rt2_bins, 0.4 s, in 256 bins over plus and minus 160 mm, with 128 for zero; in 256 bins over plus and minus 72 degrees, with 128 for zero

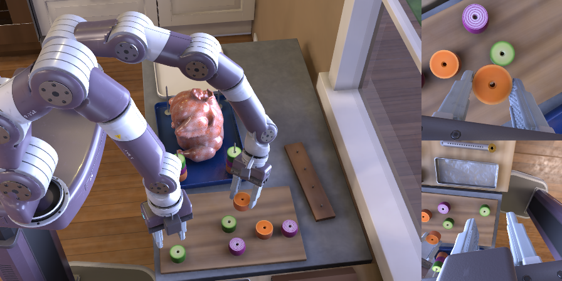R 335 -203 1134, 0 0 -100, -89 -45 0, 40. L 497 71 899, -17 -34 -93, -89 46 -1, 49. Base. Camera 465 -837 2195, -4 65 -76, 100 7 0

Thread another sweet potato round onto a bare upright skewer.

0 128 128 128 128 128 128 147 158 210 142 128 128 156 128 128 128 128
